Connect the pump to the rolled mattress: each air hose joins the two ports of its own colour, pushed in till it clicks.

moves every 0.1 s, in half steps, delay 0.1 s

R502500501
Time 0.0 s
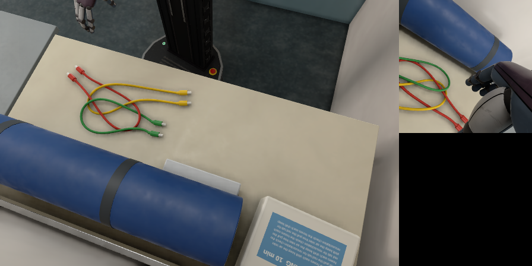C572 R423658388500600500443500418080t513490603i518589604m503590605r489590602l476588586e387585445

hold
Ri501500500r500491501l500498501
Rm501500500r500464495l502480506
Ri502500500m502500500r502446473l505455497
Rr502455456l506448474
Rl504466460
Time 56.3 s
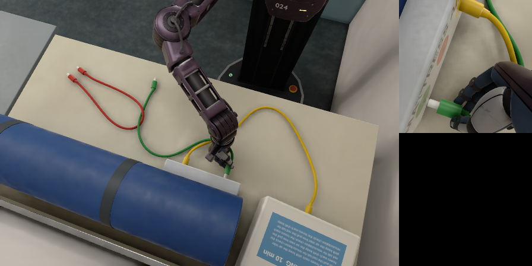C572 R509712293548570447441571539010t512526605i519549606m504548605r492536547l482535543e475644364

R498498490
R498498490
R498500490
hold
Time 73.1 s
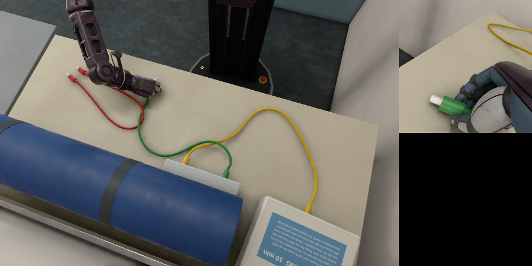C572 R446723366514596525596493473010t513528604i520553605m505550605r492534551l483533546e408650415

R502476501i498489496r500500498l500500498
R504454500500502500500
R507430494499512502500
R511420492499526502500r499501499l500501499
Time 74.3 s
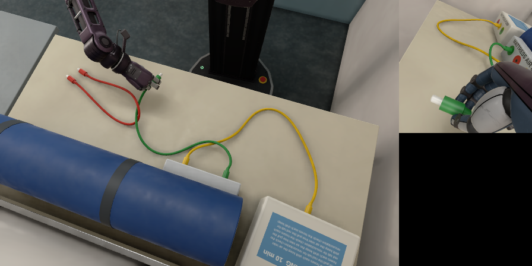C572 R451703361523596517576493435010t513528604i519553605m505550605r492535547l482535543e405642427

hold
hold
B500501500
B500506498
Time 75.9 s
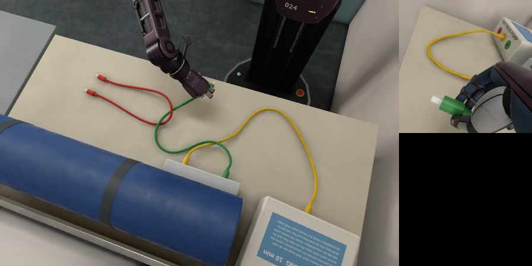C572 R499703351525596514567493426010t513528604i519553605m505550605r492535547l482535543e464642422

B501541488
B501530491
B500519494
hold
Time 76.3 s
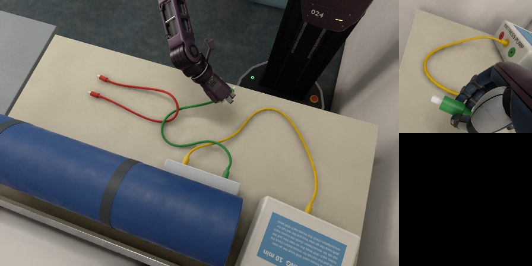C572 R512703347525596513565494424010t513528604i519553605m505549605r492535547l482535543e477642420

hold
hold
hold
hold
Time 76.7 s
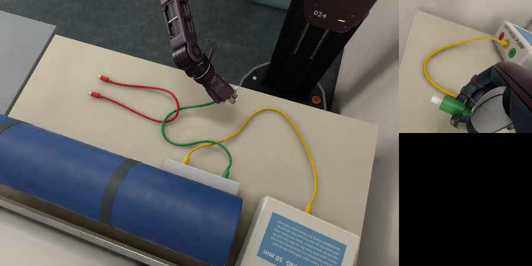C572 R511703347525596513565493424010t513528604i519553605m505549605r492535547l482535543e476642420

hold
hold
hold
R510490494503510504500
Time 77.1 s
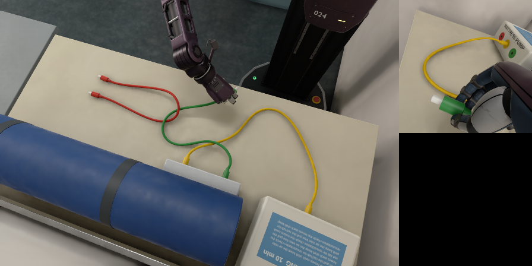C572 R512703347525596513565493424010t513528604i519553605m505549605r492535547l482535543e477642420

R522482486506520505500
R534482479511532510500
R542488471515544511500e502474477
R549492466518552513500e504478460
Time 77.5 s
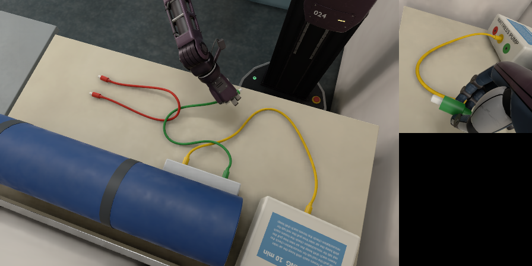C572 R516700344523596514552501415010t513528604i519553605m505549605r492535547l482535543e477638417

R553494463520556509500e507480443
R554496461521558508500
R554500461523558507500
R552502460524558505500
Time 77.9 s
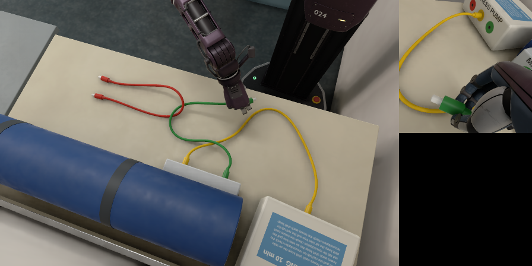C572 R526699337523595519517516403010t513528604i519553605m505550605r492535547l482535543e479633404

R552500460523560502500
R552500460524560500500
R551502462523558498500e542478416
R551502462522558495500
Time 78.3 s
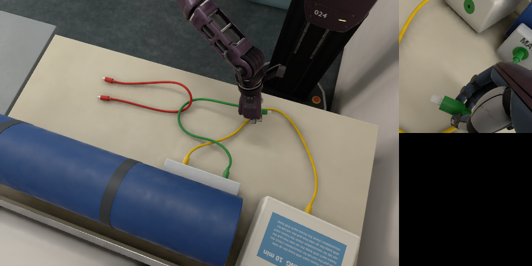C572 R536700330530592525478532408010t513528604i519553605m505550605r492535547l482535543e486629386

R551502462523558493500
R550500464522558491500
R548502463521558488500
R542504462520556485500
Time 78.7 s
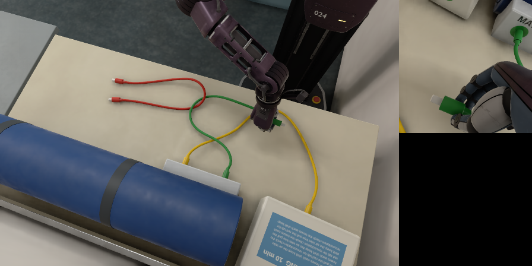C572 R546700322545586524448547429010t512528604i519553605m505550605r492535547l482535543e495628373

R539506461518556484500e536508457
R533506458516558481500e530510465
R526506455513556482500
R520508454512556479500
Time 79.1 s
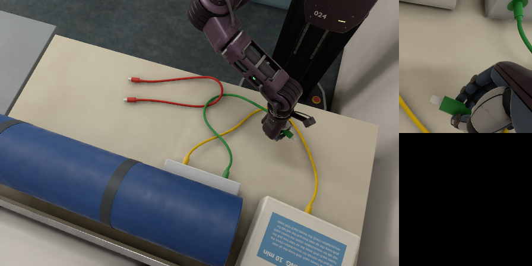C572 R554701313562577513432562460010t512528604i519553605m505550605r492535547l482535543e501630365

R516510452510556478500
R511510450507556477500
R505512447505558476500
R499514446502558477500
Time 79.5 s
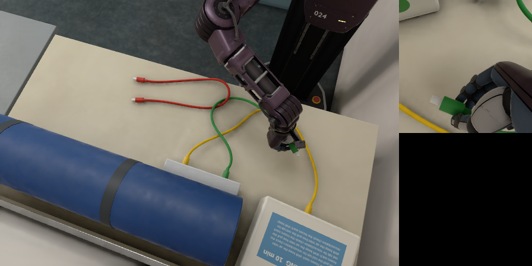C572 R557703303574566491433574491010t512528604i519553605m505550605r492535547l482535543e503636362

R498514444500556476500e510522487
R498516444496556476500e510520489
R498516444493556477500e512512488
R498514448492554479500
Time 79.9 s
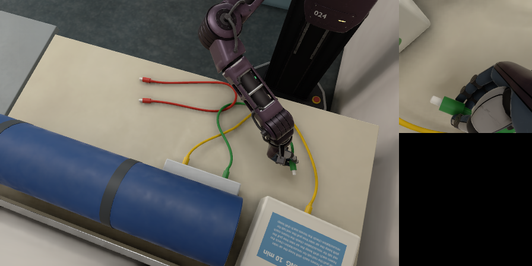C572 R556706290575553461448584515010t512528604i519553605m505550605r492535547l482535543e505640359

R500512453492548480500
R502510463493538486500
R500506471494528488500
R502502486496516494500
